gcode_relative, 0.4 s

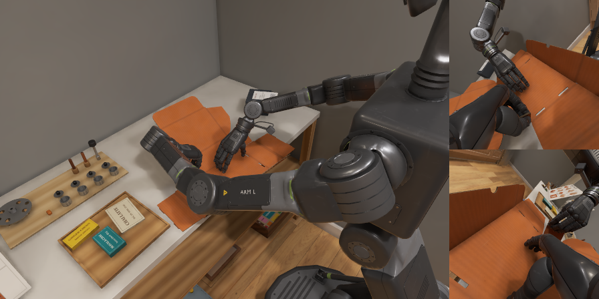R 512 -46 834, 13 2 -99, 2 100 3, 96, tips 15 -14 122, 21 105 124, 4 107 125, -13 107 122, -28 104 102. L 553 125 884, 4 -1 -100, 22 98 0, 0, tips 14 -38 124, 18 -51 125, 4 -52 125, -13 -51 122, -27 -50 109. Base. Camera -68 613 1639, 53 -56 -64, -75 -66 -5

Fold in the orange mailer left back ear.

T1 G91 G1 X-0.2 Y-0.1 Z0.1 A0.0 B0.0 C0.0 S90.9
T2 G91 G1 X-22.0 Y-11.4 Z-14.7 A-1.2 B-6.0 C4.2 S0.0
T2 M100 (thumb) 0.5 -1.4 -0.8
T2 M100 (index) 0.4 2.7 -1.4
T2 M100 (middle) 0.7 1.4 -0.8
T2 M100 (ring) -0.1 0.1 -0.7
